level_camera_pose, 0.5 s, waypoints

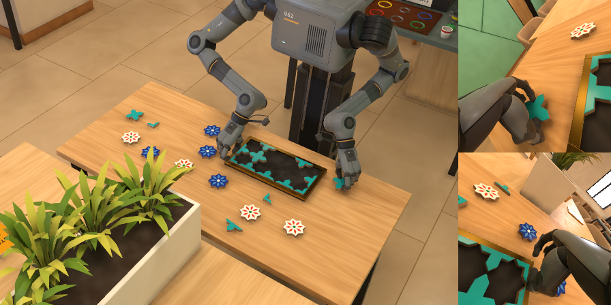R 39 1323 1434, 0 100 5, -72 4 -69, 12, tips 17 27 108, 26 65 109, 6 44 70, -13 40 63. L 442 1352 1330, 0 100 0, -30 0 95, 19, tips 17 -22 108, 26 -71 109, 6 -44 70, -13 -40 62. Base. Camera 1364, 2 67 74, 100 -3 0
R510831609500600505428504431012t500500500i500500500m500500500r500500500 L610838583500600500470500595019t500500500i500500500m500500500r500500500 B500500500

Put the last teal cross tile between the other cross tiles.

R484827627501600503407503462025t500491500i501511500m500499504r500500504 L602827585500600500500500600004t501492498i499507497m500500494r500499496
